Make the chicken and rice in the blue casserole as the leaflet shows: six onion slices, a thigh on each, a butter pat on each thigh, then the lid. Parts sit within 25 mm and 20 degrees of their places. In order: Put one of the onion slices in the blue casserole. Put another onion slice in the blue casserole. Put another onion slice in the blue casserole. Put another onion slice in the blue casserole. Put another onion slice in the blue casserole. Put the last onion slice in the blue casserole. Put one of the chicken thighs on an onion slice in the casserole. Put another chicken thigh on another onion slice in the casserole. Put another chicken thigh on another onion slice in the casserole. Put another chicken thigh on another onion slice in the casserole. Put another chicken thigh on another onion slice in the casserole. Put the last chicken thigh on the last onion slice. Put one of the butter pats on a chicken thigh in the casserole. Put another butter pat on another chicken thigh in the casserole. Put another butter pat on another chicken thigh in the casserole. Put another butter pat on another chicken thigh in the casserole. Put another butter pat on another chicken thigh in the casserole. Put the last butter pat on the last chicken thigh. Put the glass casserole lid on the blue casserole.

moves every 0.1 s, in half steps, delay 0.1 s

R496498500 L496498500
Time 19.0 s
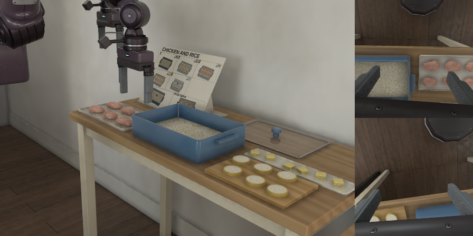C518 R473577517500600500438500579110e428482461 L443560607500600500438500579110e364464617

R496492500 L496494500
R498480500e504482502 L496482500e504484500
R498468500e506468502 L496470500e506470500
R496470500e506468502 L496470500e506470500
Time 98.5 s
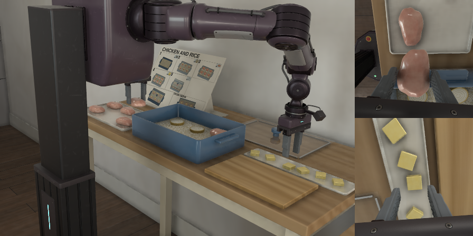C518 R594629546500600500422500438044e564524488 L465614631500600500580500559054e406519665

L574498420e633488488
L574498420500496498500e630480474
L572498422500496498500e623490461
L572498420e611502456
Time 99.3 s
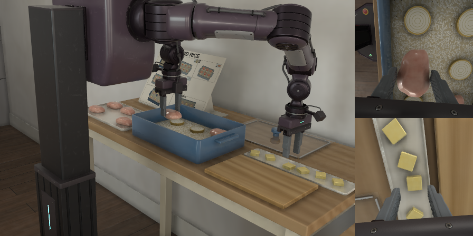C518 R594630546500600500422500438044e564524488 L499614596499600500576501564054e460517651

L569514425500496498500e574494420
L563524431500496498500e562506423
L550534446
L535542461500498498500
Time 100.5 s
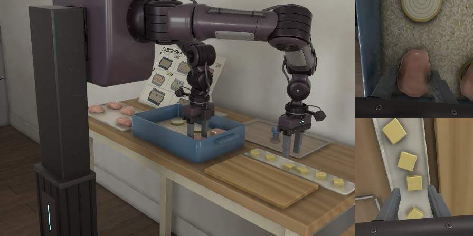C518 R594630546500600500422500438044e564524488 L521630573500600500573500568054e481527626

hold
hold
hold
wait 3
L494498502
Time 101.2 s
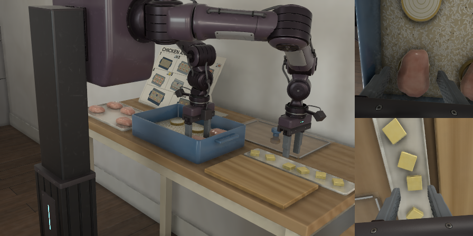C518 R594630546500600500422500438044e564525488 L521630573500600500573500568076e481527626

hold
hold
hold
L496484498
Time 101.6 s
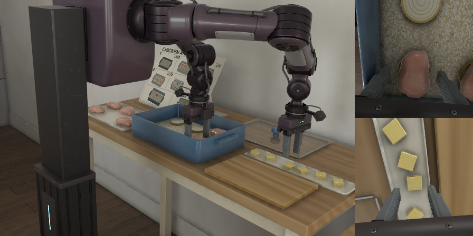C518 R594630546500600500422500438044e564525488 L520630574500600500573500568076e481527627

L496466500
L490440507
L481420513e484446525
L464422533e472428534
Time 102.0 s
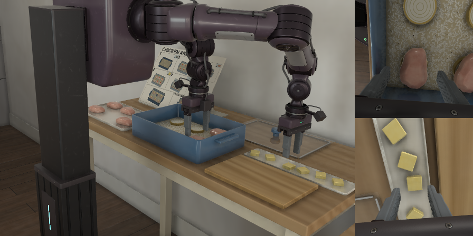C518 R594630546500600500422500438044e564525488 L519620574500600500573500568076e480523629

L446440550e458438549
L435466563500498500500e445468564
L429488572e437484567
L425498574e432490561
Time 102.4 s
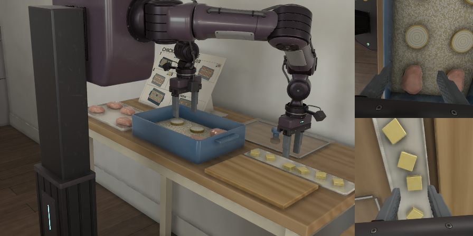C518 R594630546500600500422500438044e564524488 L508610586501600500573499569076e471511640

L425498572e424490560
L427498570500498502500
L427500570
L425500572500498500500
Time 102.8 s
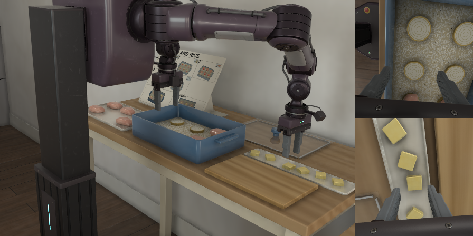C518 R594630546500600500422500438044e564525488 L491609603500600500572500569076e453509654

L425500572
L425500574
L427500574
L427498572
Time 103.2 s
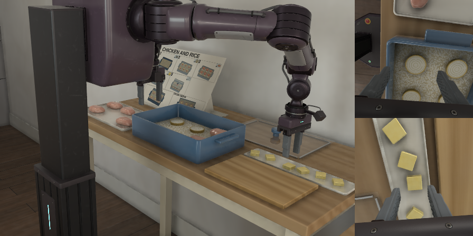C518 R594630546500600500422500438044e564525488 L475610619500600500572500570076e429509663

L425498572502498500500
L425500572
L427504570500498502500
L435518563
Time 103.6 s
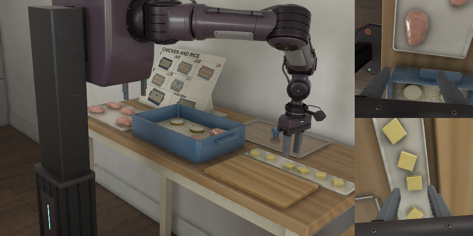C518 R594630546500600500422500438044e564525488 L459610635501600500571500570076e400513664

L448538552
L465558535
L481568519502498500500
L490554507e506522506
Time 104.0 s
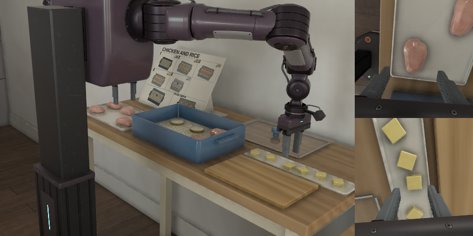C518 R593629546500600500422500438044e564525488 L450620645500600499571501571076e384520659

L496532500e504520504
L498514498
hold
hold
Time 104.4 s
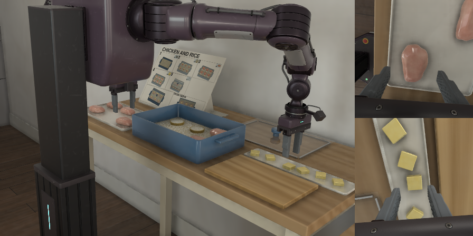C518 R594630546500600500422500438044e564524488 L449626646500600500570500571076e384523660

hold
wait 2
L500500498
L502500498
hold
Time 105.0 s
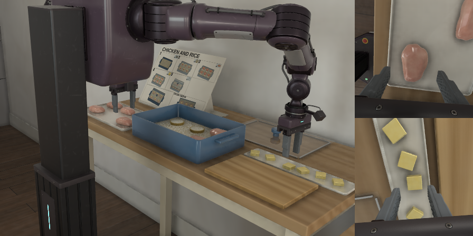C518 R594630546500600500422500438044e564524488 L449626646500600500570500571076e385523660

hold
hold
L498514498
L498532498e510516505
L498544498
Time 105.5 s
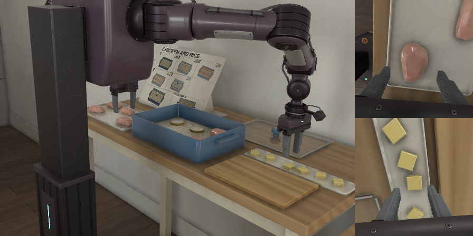C518 R594629546500600500422500438044e564524488 L450628646500600500570500571076e386524660

L498548498
L500536498
L498520498500500500474
L498510498
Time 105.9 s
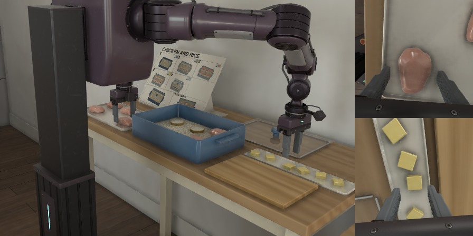C518 R594630546500600500422500438044e564524488 L450637645500600500570500571076e389528662

hold
hold
hold
hold
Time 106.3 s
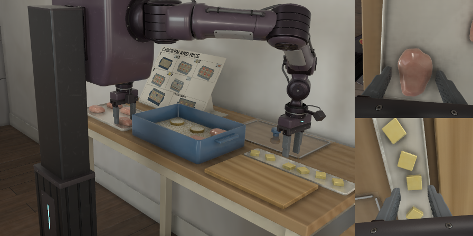C518 R594630546500600500422500438044e564524488 L449639645500600500570500571065e390528662

hold
L498484500
L500464500500502498495
L504446498500522500500
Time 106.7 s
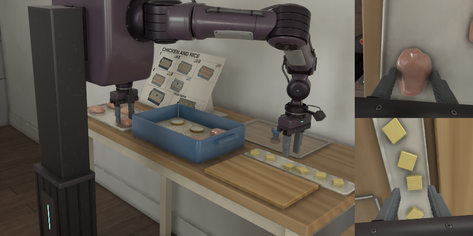C518 R594630546500600500422500438044e564524488 L450637645500600500570500571055e389528661

L508434493500544500500
L519434489500558500500
L533440483500566500500
L545450479500568502500e558474520
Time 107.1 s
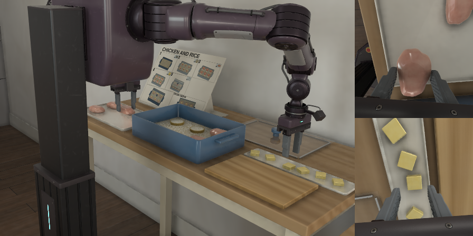C518 R594629546500600500422500438044e564524488 L452624644501600500588499548055e387524661

L552460474500568502500e574474521
L558470474500570500500e574476519
L560476471500570500500
L560482469500568498500
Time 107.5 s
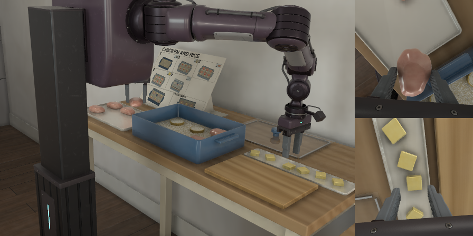C518 R594630546500600500422500438044e564525488 L464615639500600500600500496055e400519665

L560490469500568498500
L564492471500568498500
L564494469500568500500e586484494
L564496469500568500500e581482490
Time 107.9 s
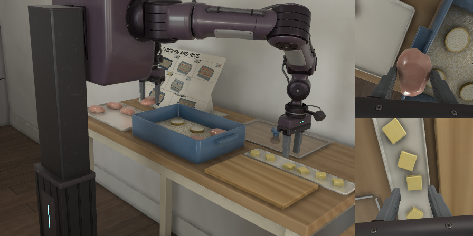C518 R594630546500600500422500438044e564524488 L478613633500600500584500445055e418516666

L562496471500568498500e577488484
L562498471500568498500
L562502471500570498500
L562504471500570500500
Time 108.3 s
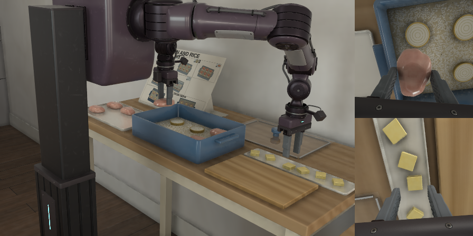C518 R594630546500600500422500438044e564524488 L493612626500600500544500410055e436513663

L562504471500568500500
L562508469500568498500
L560512471500570498500e565494461
L556518474500570498500e563494457
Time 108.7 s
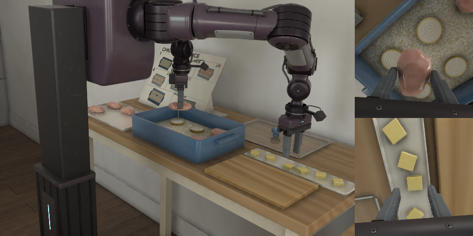C518 R594630546500600500422500438044e564524488 L508614620500600500492500400055e451512656

L554526476500568498500
L545538479500566498500
L533546483500562498500
L516546493502542498500
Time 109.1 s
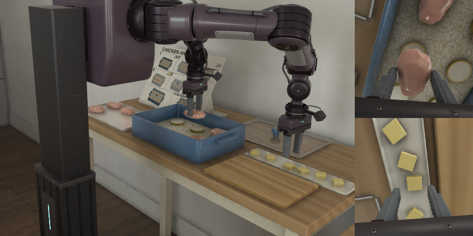C518 R594630546500600500422500438044e564524488 L520620614500600499442499418055e464513647

L502538498500522500500
L496524500500510500500
L496514500500502498521
L496506500
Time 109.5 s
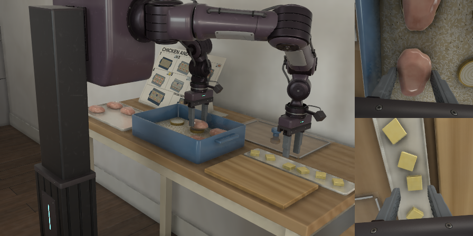C518 R594630546500600500422500438044e564524488 L523629613500600500426500433055e469517643

L496502500
L498500500
hold
hold
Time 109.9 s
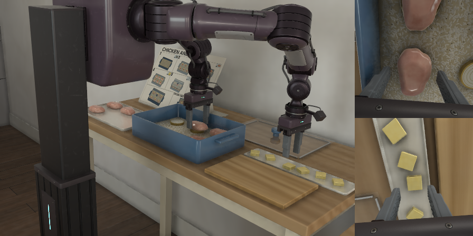C518 R594630546500600500422500438044e564524488 L523630613500600500426500433076e469518643

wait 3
L496498500
L494498500
hold
hold
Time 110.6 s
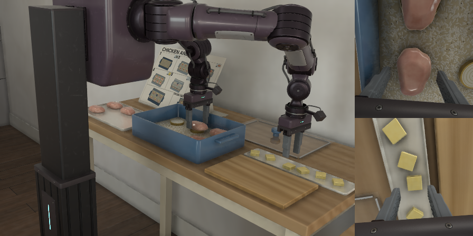C518 R594630546500600500422500438044e564524488 L522630613500600500426500433076e469518643

hold
L498482500
L496464500500498500500
L490442505500480500500
L483426509500460500500
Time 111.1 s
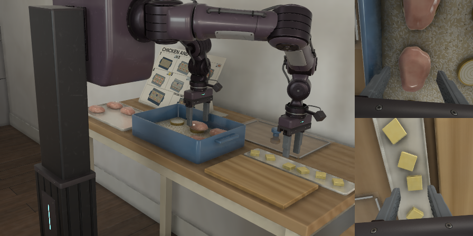C518 R594630546500600500422500438044e564524488 L522627613500600500427500432076e468515644

L465442521500454500500
L448468532500452502500
L431488545500446502500
L418496552500438500500
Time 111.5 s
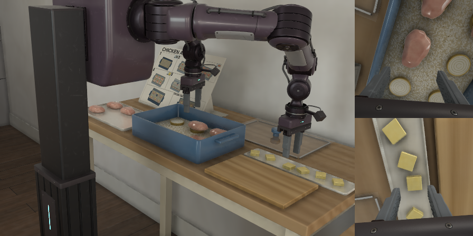C518 R594630546500600500422500438044e564524488 L516615617500600500453500412076e459510651

L410500555500434500500e413504547
L410500557500434500500e411504539
L412500557500434500500e404506533
L412500555500434500500
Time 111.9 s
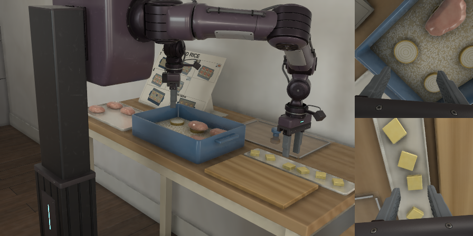C518 R594630546500600500422500438044e564524488 L497614630500600500501500400076e439511661

L412500555500434502500
L412500557500434502500
L412500559500434500500
L412500557500434500500
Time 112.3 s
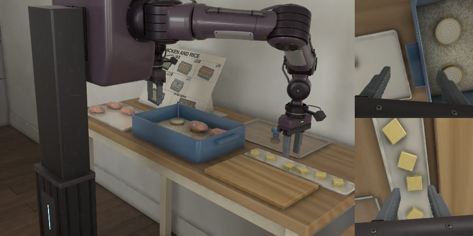C518 R594630546500600500422500438044e564524488 L478614642500600500550500414076e415514666

L412500555500436500500e400510483
L412498555500436500500
L412498557500434500500
L412500557500434502500
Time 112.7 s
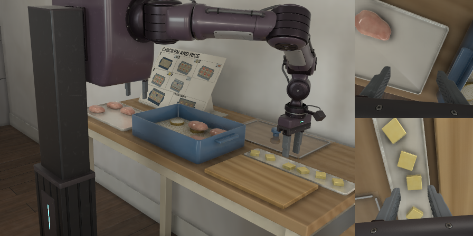C518 R594630546500600500422500438044e564525488 L459614655501600500586499449076e390517662

L414500557500434502500
L414500557500434500500
L414504555500436500500
L414506555500436502500
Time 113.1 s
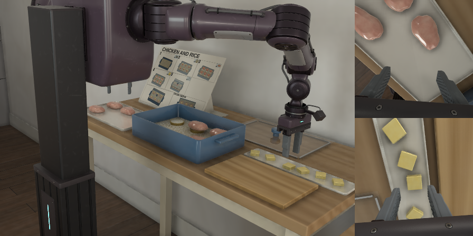C518 R594629546500600500422500438044e564525488 L440615668501600500600499499076e371524652

L414512555500434502500
L418520552500434500500
L429532543502440500500
L442540534502448502500
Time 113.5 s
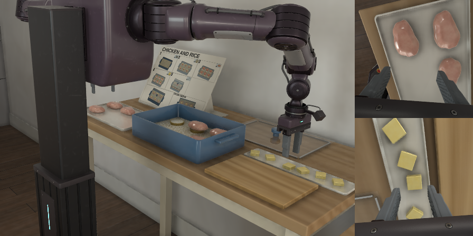C518 R594629546500600500422500438044e564525488 L421618681501600499588500548076e361528643

L465538521500462502500
L487526509500478500500
L496512500502490500500
L500502496
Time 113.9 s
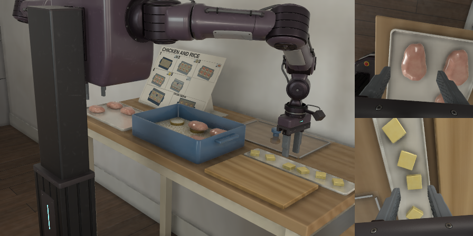C518 R593629547500600500422500438044e564525488 L412626686500600499569501572076e360528642

hold
hold
hold
hold
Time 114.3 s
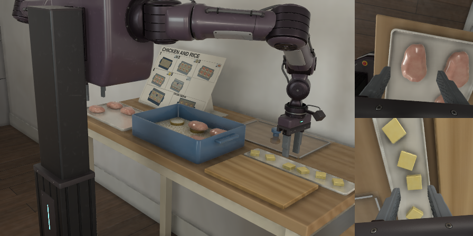C518 R593629546500600500422500438044e564525488 L412626686500600500568500573076e360528642

L502498500
L502498498
hold
hold
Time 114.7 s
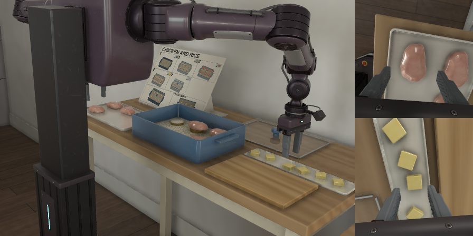C518 R594629546500600500422500438044e564525488 L413626686500600500568500573076e360528642

L500500498
hold
L500506498
L500522498500498500500
L500538498500496500500
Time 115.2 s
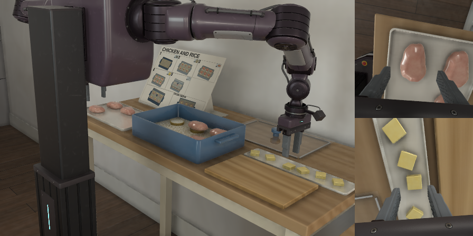C518 R594629546500600500422500438044e564525488 L413627686500600500568500573076e360528643

L498548498500494500500
L498542498
L500526496
L500514496500500500474
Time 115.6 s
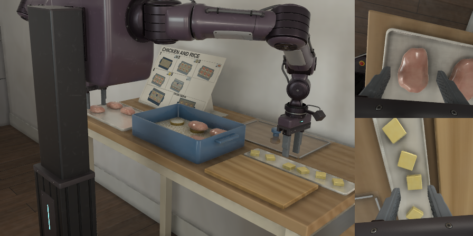C518 R594629546500600500422500438044e564525488 L413637686500600500566500575076e364527646

L498506498
hold
hold
hold
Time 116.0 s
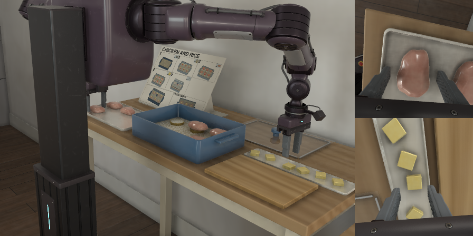C518 R593629546500600500422500438044e564525488 L413639686500600500566500575073e365527647

L500498498
hold
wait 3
L498498496
hold
